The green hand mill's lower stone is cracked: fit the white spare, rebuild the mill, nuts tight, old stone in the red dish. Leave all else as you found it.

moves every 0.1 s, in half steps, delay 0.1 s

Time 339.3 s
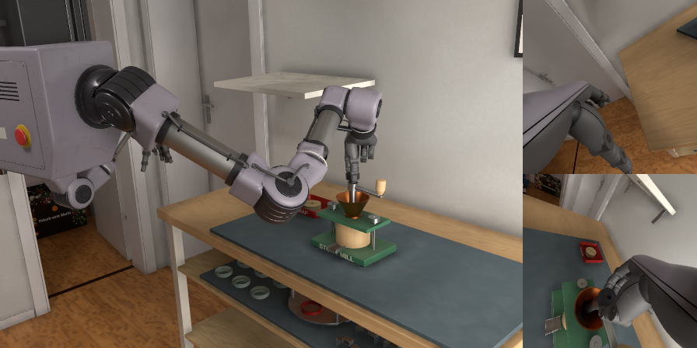C518 R551608567499600499509501600027t514525624i522568625m505567625r488543555l472540550e502591488 L401626678500600500443500418096t515512623i526395624m505394625r484394622l460398603e358620596

Rt502511498m500496499
Rt502516496i499491498m500494498
Rt501508498i500495499m500497499
Rt500499500i500499500m500499500
Ri500501500m500501500
Rt500499500
Rt500499500i500501500m500501500
Ri500501500m500501500
Rt500496500i500505500m500506500
Rt500493500i501508500m500511500r500498505l500499504
Rt501490500i501511500m500513500r500499505l501498506
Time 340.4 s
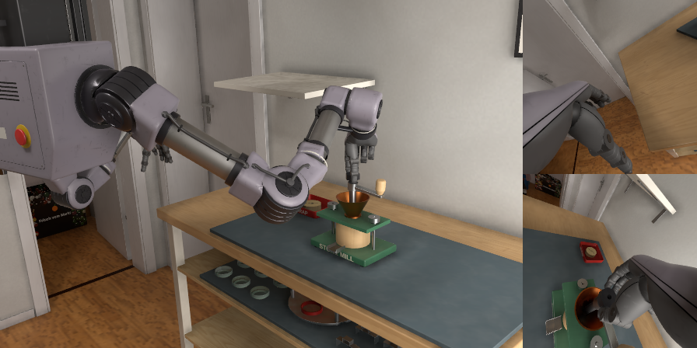C518 R551608567498600499509501600036t514521624i523572625m505571625r488543556l472540551e502591488 L401626678500600500443500418096t515512623i526395624m505394625r484394622l460398603e358620596

Rt501491500r500499505l501498506
Rr500499505l500499505
Rt500498500r500499505
Rr500499504l500500502
hold
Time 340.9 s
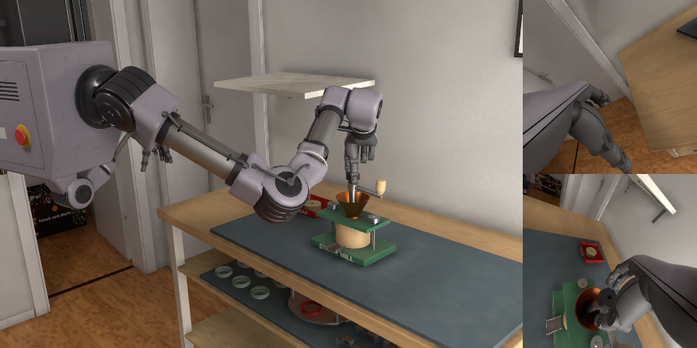C518 R551608567498600499509501600056t515511625i524582625m505583625r489541565l473538559e502591488 L401626678500600500443500418096t515512623i526395624m505394625r484394622l460398603e358620596

R500498504500500498500r500499501
R501496514502500496500
R493496526
R474498535
R472500545
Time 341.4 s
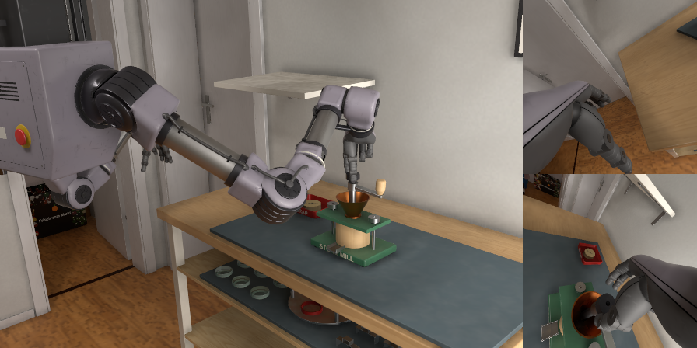C518 R549607571500600500509500600059t514509624i524582625m505583625r489540566l473538559e500593492 L401626677500600500443500418096t515512623i526395624m505394625r484394622l460398603e358620596

R485500557
R509500561t501506500
R533498550t499509500
R549498521t496508500
R553500489
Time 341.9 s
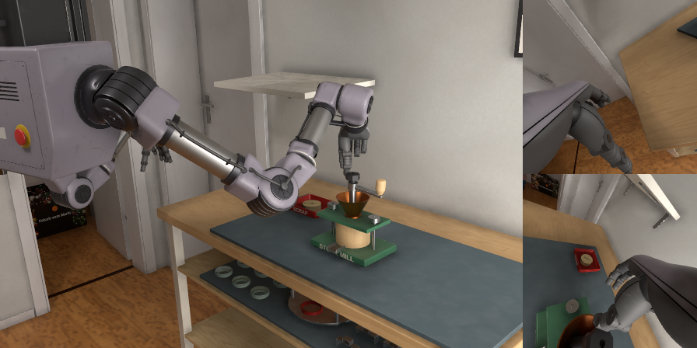C518 R552607583500600500509500600055t516513624i524582625m505583625r489540566l473538559e499595511 L401626678500600500443500418096t515512623i526395624m505394625r484394622l460398603e358620596

R538502466t499499500
R515502453
R489500451
R466500460t501497500
R451502483
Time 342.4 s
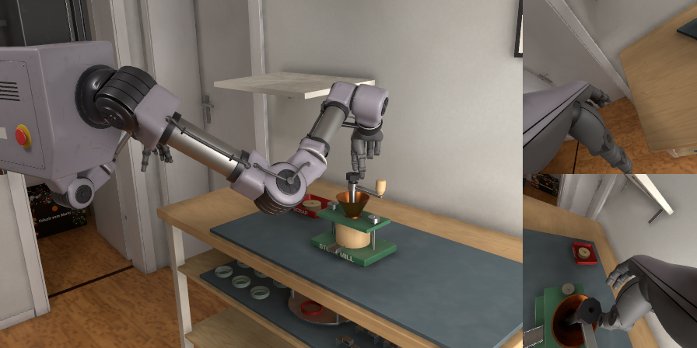C518 R555607573501600500508500600055t510513624i524582625m505583625r489540566l473538559e501593498 L401626678500600500443500418096t515512623i526395624m505394625r484394622l460398603e358620596

R445502511t506497500
R458502538t507501500
R481500555t506506500
R507500554t503509501
R532498544t500511500
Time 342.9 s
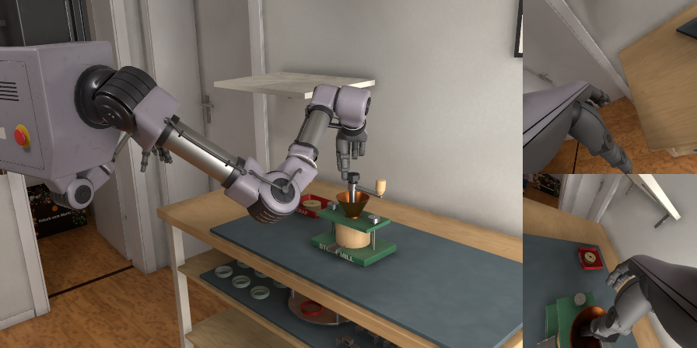C518 R547608580500600500509500600061t520506624i524582625m505583625r489540566l473538559e498597505 L401626678500600500443500418096t515512623i526395624m505394625r484394622l460398603e358620596

R547498519t498509500
R551498491t496505500
R536500466t497500500
R515502451t498497500
R489502451
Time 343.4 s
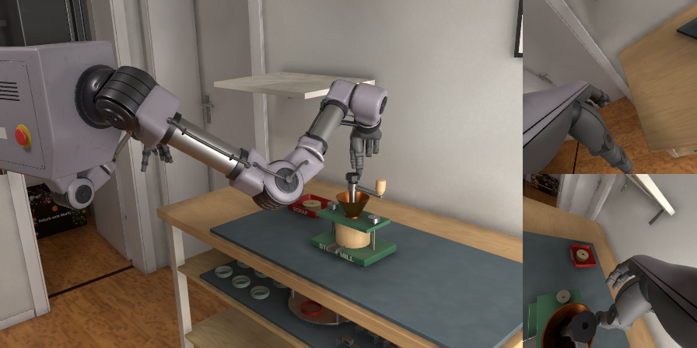C518 R557607577500600500509500600050t515517624i524582625m505583625r489540566l473538559e501593505 L401626678500600500443500418096t515512623i526395624m505394625r484394622l460398603e358620596

R466502460t500493500
R449502483t502492501
R443504511
R456502538t506499501
R479502553t506505500
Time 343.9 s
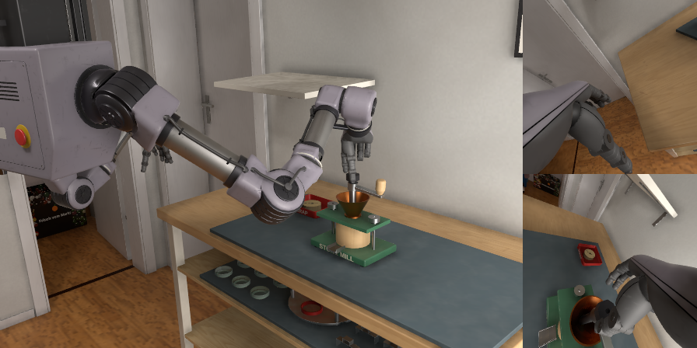C518 R548608574501600499508501600066t514501624i524582625m505583625r489540566l473538559e499595497 L401626677500600500443500418096t515512623i526395624m505394625r484394622l460398603e358620596

R507500554t504510500
R532498544t500512500
R547498521t497511500
R551498491t495506500
R534500466t497501500
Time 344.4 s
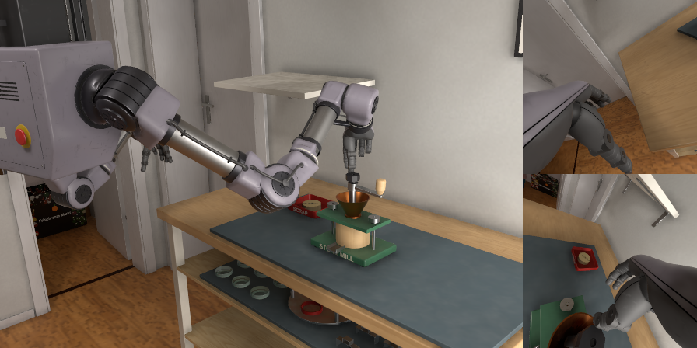C518 R555608582500600500509500600054t517514624i524582625m505583625r489540566l473538559e500594511 L401626678500600500443500418096t515512623i526395624m505394625r484394622l460398603e358620596

R515500451t498498500
R488502453
R466502460t500493500
R458504468t502492500
R467506472t505494500
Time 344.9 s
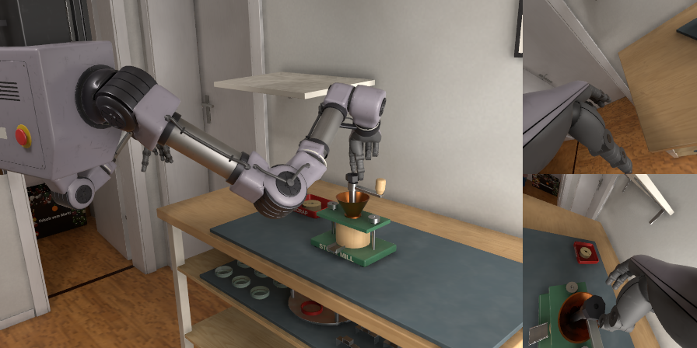C518 R553607571501600499508500600058t511510624i524582625m505583625r489540566l473538559e501593494 L401626677500600500443500418096t515512623i526395624m505394625r484394622l460398603e358620596

R483504477t506498501
R497502484t502501500
R501500490t500503500
Rt499503500
hold
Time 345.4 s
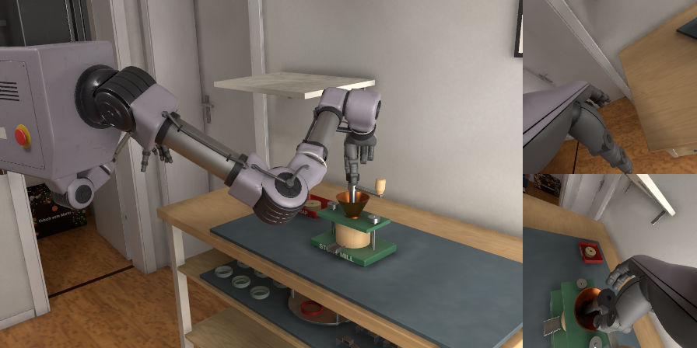C518 R551608567500600500508500600057t516511624i524582625m505583625r489540566l473538559e501591487 L401626678500600500443500418096t515512623i526395624m505394625r484394622l460398603e358620596

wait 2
R502500504
R502500508
R501498512
R501498512
R501498512
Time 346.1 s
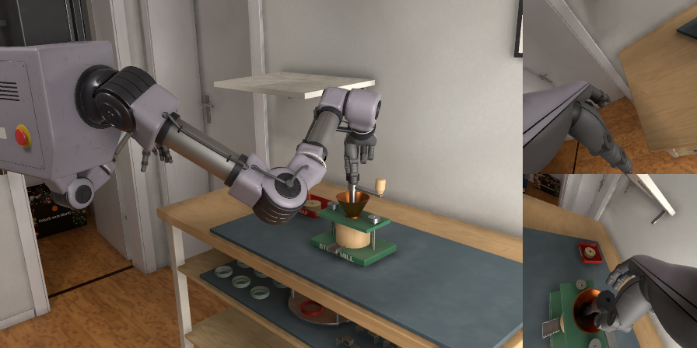C518 R551608569500600500509500600056t515511624i524582625m505583625r489540566l473538559e501592490 L401626678500600500443500418096t515512623i526395624m505394625r484394622l460398603e358620596

R497500510
R491500510
R490498507
R489500509t500502500
R489500509
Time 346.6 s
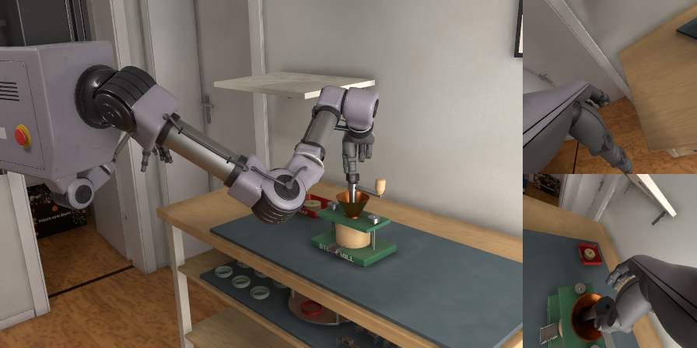C518 R550608571500600500508500600059t514509624i524582625m505583625r489540566l473538559e501593492 L401626677500600500443500418096t515512623i526395624m505394625r484394622l460398603e358620596

R489500511t501504500
R491500512t502506500
R491500514t502507500
R493500514t502508500
R495500516t502509500
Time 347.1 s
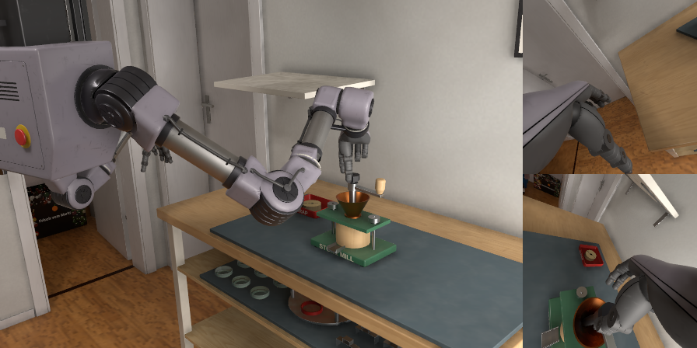C518 R547608573500600499509501600061t515507624i524582625m505583625r489540566l473538559e499595495 L401626677500600500443500418096t515512623i526395624m505394625r484394622l460398603e358620596

R497500516t501510500
R499500516t500511500
R501500514t499511500
R503498514t498510499
R505498514t497508499
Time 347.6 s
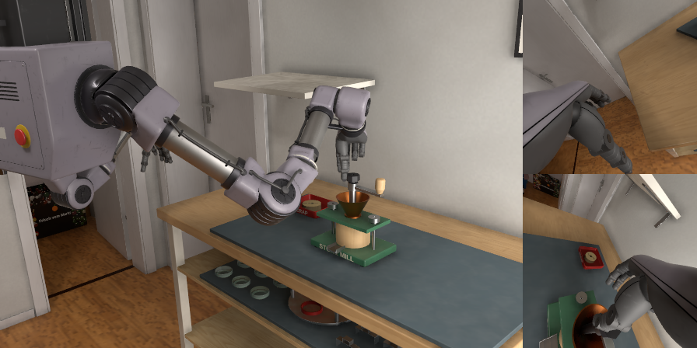C518 R546608577500600500509500600055t518513625i524582625m505583625r489540566l473538559e498597500 L401626677500600500443500418096t515512623i526395624m505394625r484394622l460398603e358620596

R507498512t496505499
R507500512t496502500
R507500510t496500500
R510498509t496498500
R512500507t496496500
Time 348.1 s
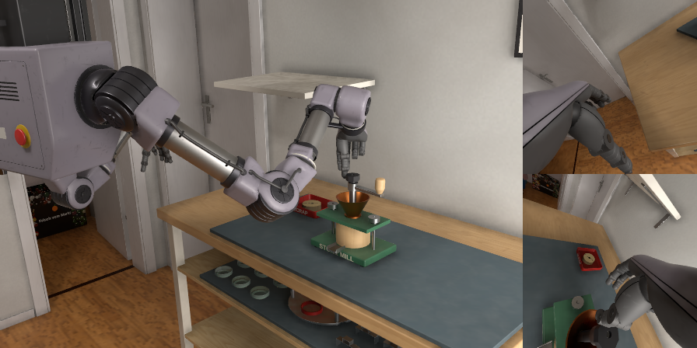C518 R547608580500600500509500600049t516518624i524582625m505583625r489540566l473538559e498597505 L401626678500600500443500418096t515512623i526395624m505394625r484394622l460398603e358620596

R512500507t496495500
R512500507t497494500
R512500503t497493500
R512500501t498493500
R514502499t498492500
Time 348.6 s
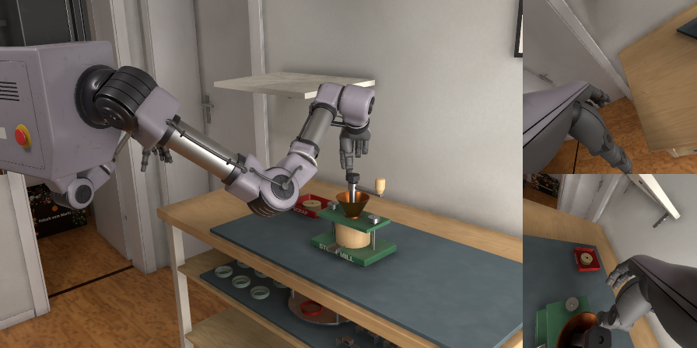C518 R550608582500600500509500600052t514516624i524582625m505583625r489540566l473538559e498596508 L401626678500600500443500418096t515512623i526395624m505394625r484394622l460398603e358620596

R514502499t498492500
R514502497t498492500
R512502493t498492500
R513500491t498491500
R513500491
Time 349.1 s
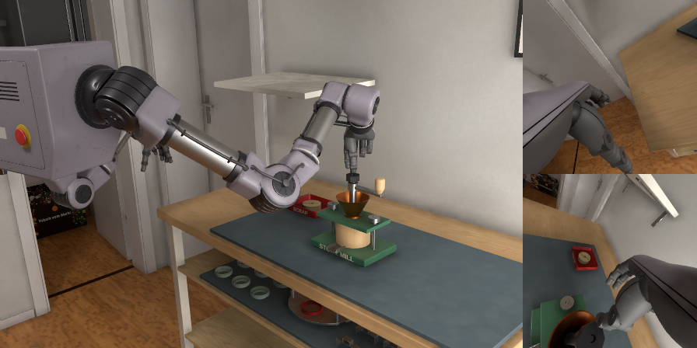C518 R553608582500600500509500600053t514514624i524582625m505583625r489540566l473538559e499595509 L401626678500600500443500418096t515512623i526395624m505394625r484394622l460398603e358620596

R511502489t499490500
R509502486
R507502484
R507502484t501490500
R505504484
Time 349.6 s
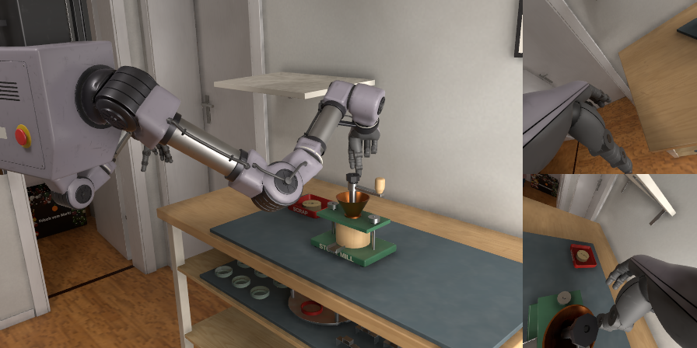C518 R556607580500600500508500600055t513512624i524582625m505583625r489540566l473538559e500593508 L401626678500600500443500418096t515512623i526395624m505394625r484394622l460398603e358620596

R501504484t502491499
R499502486t503493499
R497502486
R497502486t504496500
R497502486
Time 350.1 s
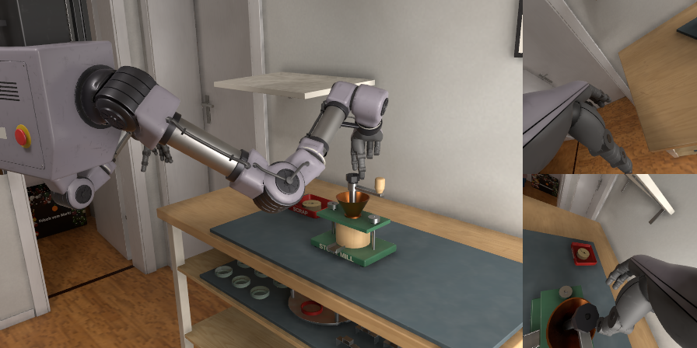C518 R557608576500600500508500600061t513507624i524582625m505583625r489540566l473538559e501593504 L401626678500600500443500418096t515512623i526395624m505394625r484394622l460398603e358620596

R495502488t504499501
R493500488t504500501
R493500488t504501500
R491502489t504502500
R488502491
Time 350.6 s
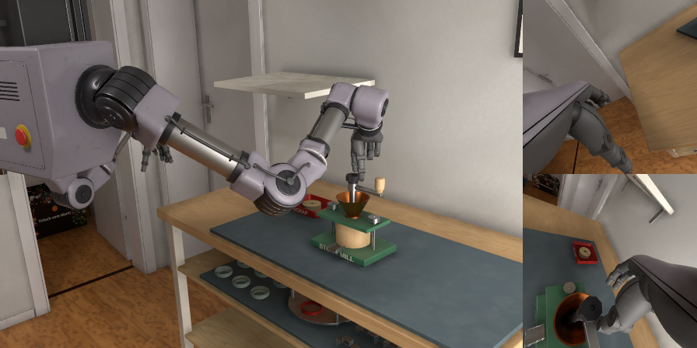C518 R556608573500600500508500600060t515508624i524582625m505583625r489540566l473538559e501593499 L401626678500600500443500418096t515512623i526395624m505394625r484394622l460398603e358620596

R486502491t503502500
R486502493
R484502495t503503500
R484500499
R484500499t504504500
